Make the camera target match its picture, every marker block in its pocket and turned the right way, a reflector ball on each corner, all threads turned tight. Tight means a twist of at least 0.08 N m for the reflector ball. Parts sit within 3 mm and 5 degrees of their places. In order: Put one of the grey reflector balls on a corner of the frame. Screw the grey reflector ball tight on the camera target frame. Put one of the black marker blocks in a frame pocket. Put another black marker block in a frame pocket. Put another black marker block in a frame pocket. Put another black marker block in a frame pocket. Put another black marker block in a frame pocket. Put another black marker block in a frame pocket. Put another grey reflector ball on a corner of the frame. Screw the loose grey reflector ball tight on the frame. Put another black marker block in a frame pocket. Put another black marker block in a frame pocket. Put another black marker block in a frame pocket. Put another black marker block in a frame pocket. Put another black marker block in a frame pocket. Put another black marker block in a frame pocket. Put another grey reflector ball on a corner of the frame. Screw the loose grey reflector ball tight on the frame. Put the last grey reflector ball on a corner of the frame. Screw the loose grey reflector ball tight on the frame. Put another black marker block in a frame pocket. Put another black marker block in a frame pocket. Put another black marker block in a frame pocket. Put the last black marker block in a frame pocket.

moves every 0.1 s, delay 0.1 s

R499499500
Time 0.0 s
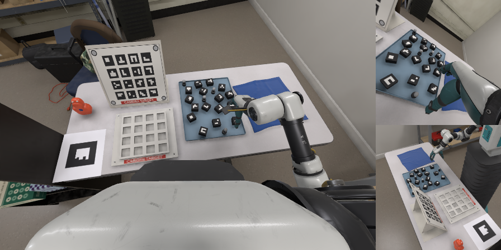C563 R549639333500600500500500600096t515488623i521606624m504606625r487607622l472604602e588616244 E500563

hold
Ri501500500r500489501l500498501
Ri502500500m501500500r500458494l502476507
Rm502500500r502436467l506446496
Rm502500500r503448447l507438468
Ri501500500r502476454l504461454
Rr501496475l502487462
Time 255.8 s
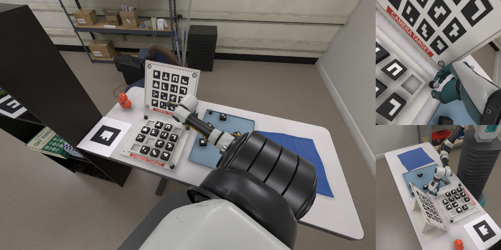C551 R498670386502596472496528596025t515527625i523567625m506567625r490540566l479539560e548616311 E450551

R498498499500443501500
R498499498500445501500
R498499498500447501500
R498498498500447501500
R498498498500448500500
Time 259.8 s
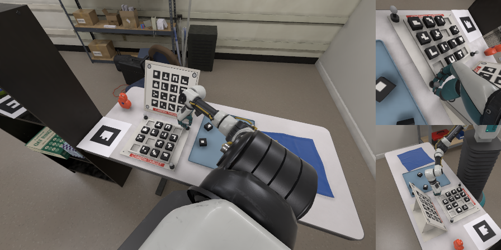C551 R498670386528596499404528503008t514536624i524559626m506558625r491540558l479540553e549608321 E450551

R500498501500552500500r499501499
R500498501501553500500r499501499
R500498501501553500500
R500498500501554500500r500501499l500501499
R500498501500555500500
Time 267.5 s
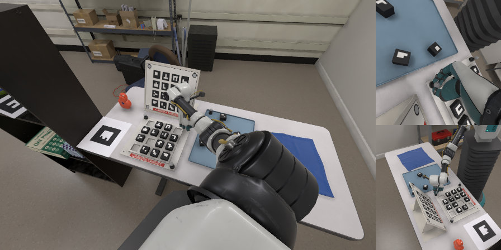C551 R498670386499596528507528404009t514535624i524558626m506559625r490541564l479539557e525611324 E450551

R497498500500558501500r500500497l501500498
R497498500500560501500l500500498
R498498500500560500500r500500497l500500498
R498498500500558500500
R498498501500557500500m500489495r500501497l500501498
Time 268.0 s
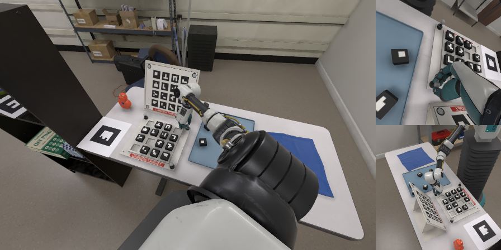C551 R498670386521596519429528435008t515536624i525558626m505558624r490540560l479539554e537609324 E450551

R499498501501556501500
R499498501501555501500
R499498502501553500500r499501498l500501499
R500498502500552500500
R500498502500552500500
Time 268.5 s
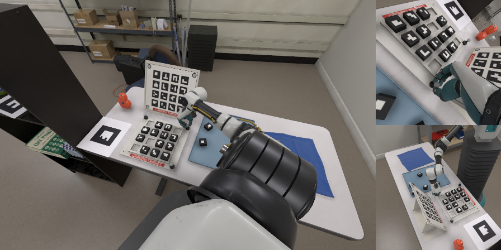C551 R498670386527596492408528528008t515535624i525558626m505558625r490542557l479541552e552609318 E450551

R501498502501553500500
R501498501501554500500
R501498501501555500500
R502498501500556499500
R502498501500558499500
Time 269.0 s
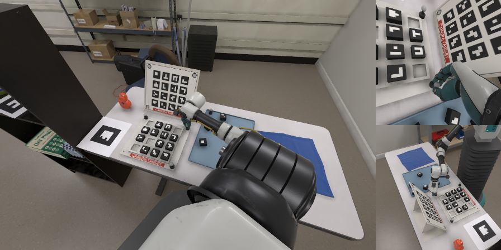C551 R498670386511596475459527587008t515535624i524558626m505558625r490542556l478541552e553613313 E450551

R502498500500559499500
R502498499500560499500
R502498499500560499500
R502498498500560499500
R502498498499560499500
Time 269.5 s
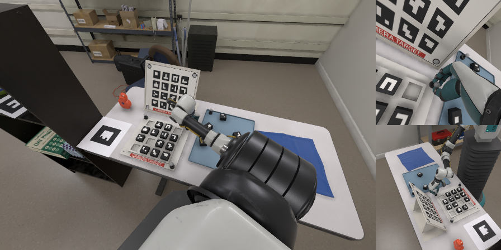C551 R498670386482596479559528575008t514535624i524557625m505558625r490542556l478541552e537621310 E450551

R502498497499560499500
R501498497499559499500
R501498497499557499500
R500498497499551499500
R500498497499539499500
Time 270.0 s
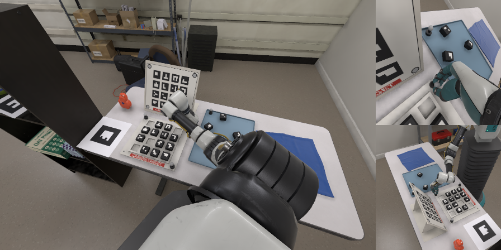C551 R498670386472596501596528499007t514535624i524557625m505558625r490542556l478541552e526619314 E450551

R500498497499525499500
R500498498499512500500
hold
hold
hold
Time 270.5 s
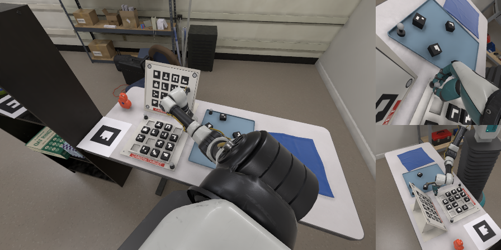C551 R498670386475596511588528462007t514535624i524557625m505558625r490542556l478541552e523617317 E450551

Ri496485494r500501499l500501499
Rt503516495i497490497m500493497r500501500
R500498498500501500500t501504499i500497499m500498499r500500499l500500501
Rt500498500i501501500m500501500r500499500l500499501
R500498498500501500500t500497500i501503500m500504500
R500498499500498500500t500494500i500508500m500507500r500499501
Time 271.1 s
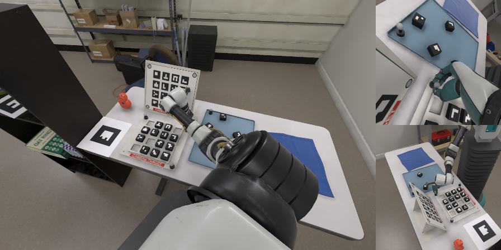C551 R498670386475596511588528461011t514533624i525559626m505559625r490542556l478541552e523617317 E450551

R500497499500491500500t501493500i499509499m501509500r500499502l501498503
R501497499500480500500t501495500m501505500r500499506l501499502
R501498500500465500500i499502499r500499504l501499506
R500498501500453500500
R500498501500446500500i500499500r500501504
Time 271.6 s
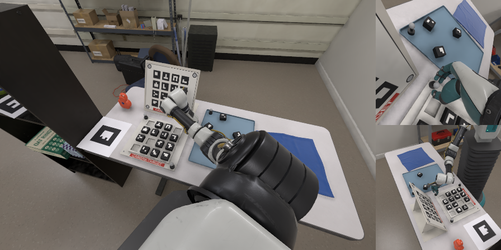C551 R498670386472596502596528493026t515527624i524567625m506567625r490540561l478540556e526619314 E450551

R500498501501444500500l500500502
R499498501501443500500
R499499501500442500500r500500502
R498499500500441500500l501499501
R498498500500442500500
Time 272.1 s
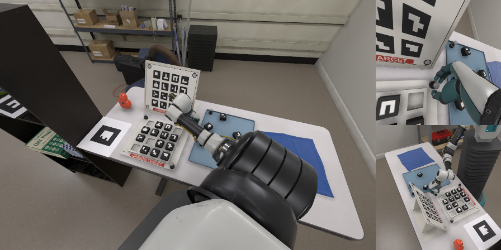C551 R498670386481596480566528569026t515526624i524567625m506567625r490541565l478540559e537620310 E450551

R497498500500442500500r500499501
R497498500500442501500
R497499499500442501500
R498498498500442501500
R498498498500445501500
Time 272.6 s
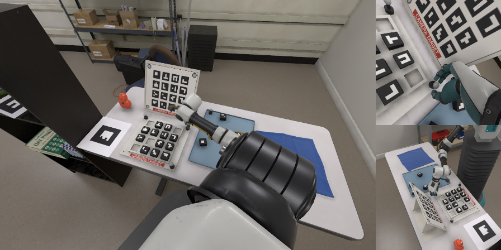C551 R498670386507596473477528593026t515526624i524567625m506567625r490540566l479539560e550615312 E450551

R498498498500447501500
R497498498500448501500
R498498498500448500500
R499498498500448500500
R499499497500450500500
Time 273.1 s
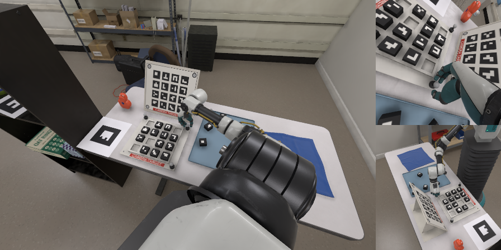C551 R498670386526596490411528537026t515526624i524567625m506567625r490540566l479539560e553609318 E450551

R498498497499459501500
R499498498499472501500
R500498499500486500500
hold
R500498499500499500500
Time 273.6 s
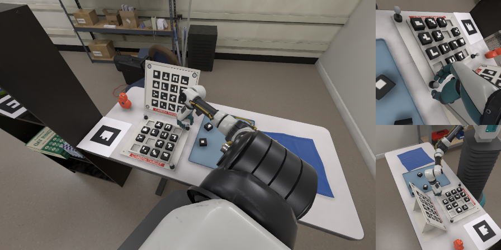C551 R498670386527596506406527480026t515526624i524567625m506567625r490540566l479539560e546608322 E450551

R500498499
hold
Rt500504500i500496500m500496500
R500499499
Rm500496500
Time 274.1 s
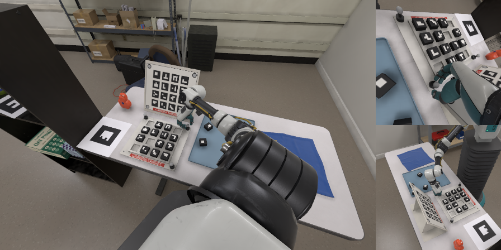C551 R498670386527596506406527479020t515529624i524564625m506564625r490540566l479539560e546608322 E450551

Rt500503500i500496500m500496500
R499499498t500503500m500496500
Ri500496500m500496500
R500499499500503500500t500503500i500496500m500496500
R500498500500510500500t500499500i500496500m500495500
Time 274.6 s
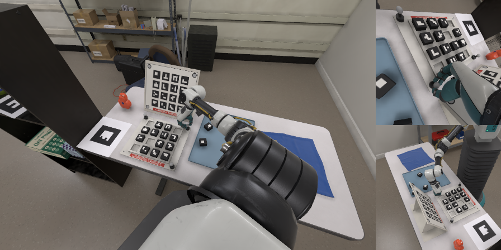C551 R498670386527596506406527480013t515532624i524560625m506560625r490540566l479539560e546609322 E450551

R500498500500522499500t500502500i499499500m500499500
R501499500500537499500t501512496i498495498m500496497r500500498l500501498
R501499501501548500500t503522492i498491496m500492495r500500497l501500497
R501498501501551500500t504524490i498489495m500489494
R501498501501552500500t503522491i498488495r500500497l501500497
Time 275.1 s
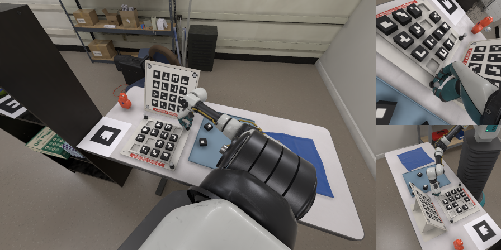C551 R498671386526596491409528532009t515535623i524559625m506558625r490540564l479539558e551609319 E450551

R500498501500552500500m499488495r500500497
R500498501500553500500t503521492l500500497
R501498500500556500500r500500497l500500498
R501498500501558500500
R502498500501560499500i497488496r500501497l500501498
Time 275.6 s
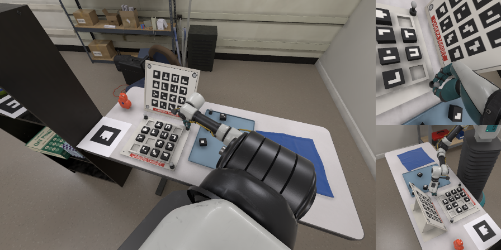C551 R498671386508596473471528591008t515535623i524559625m506558625r490540560l479539554e552613313 E450551

R502498499500559499500
R502498499500559500500
R502498499500559500500i498487495r499501498l500501499
R501498498500554499500
R501498498500547499500
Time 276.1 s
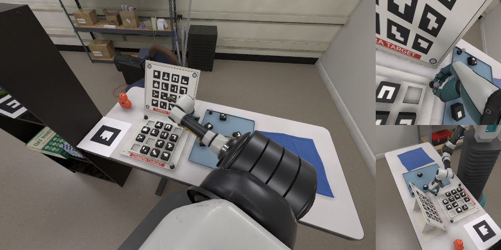C551 R498671386480596481568528568008t515535624i524558625m506557625r490541557l478541552e537621310 E450551

R501498498500540499500t503523491r500502499l500501499
R501498498500535500500
R500498498500533500500
R500498498500532500500t507522491i497489496
R500498497500532500500
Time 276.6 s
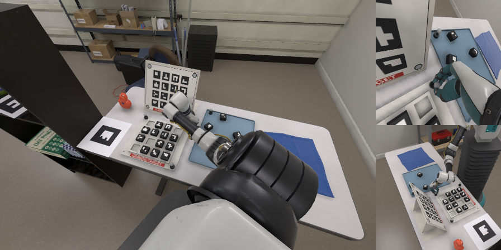C551 R498671386473596495594528520008t511535623i524557625m506558625r490543556l478542551e529620312 E450551

R500498497500532500500
R500498497499531500500t510522492m499488494
R500498497499528500500
R500497497500519500500
R500497497500511499500t513521492
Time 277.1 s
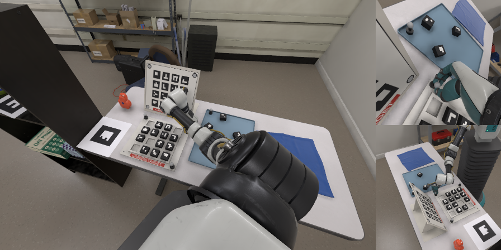C551 R498671386473596508592528471006t509536623i524557625m505558625r490543556l478542551e524618316 E450551

R500497497500505500500
R500498498500499500500t515520492i497489495m500487493
hold
hold
Rt516520492m501488494
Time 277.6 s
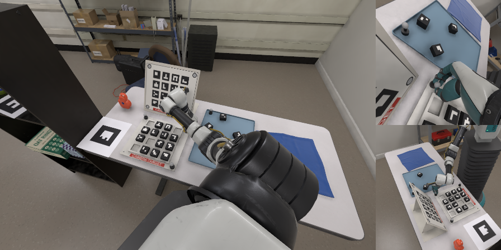C551 R498671386474596509591527468006t509537622i524557625m505558625r490543556l478542551e523618317 E450551

hold
Rt512517494i497490496m501490495
R501497499t505506498i499496498m500496498
Rt499499500i500501500m499501500
Rt500497500i500503500m499503500
Rt500496500i500504500m499505500
Rt504492501i500508500m500508500r500499502l500499501
Rt506492501i499507500m501506500r500498506l501498505
